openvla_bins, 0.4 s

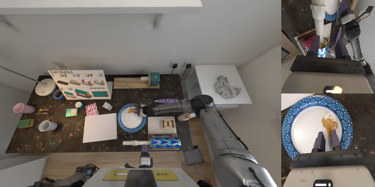R -41 153 819, -74 17 65, 10 -93 36, 21. L 23 366 611, 1 -48 88, 10 -87 -48, 46. Base. Head 0 69. Camera 864, 0 -36 -93

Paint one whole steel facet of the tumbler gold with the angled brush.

126 132 138 128 128 128 58 83 96 134 124 109 184 179 128 128 128 128 128
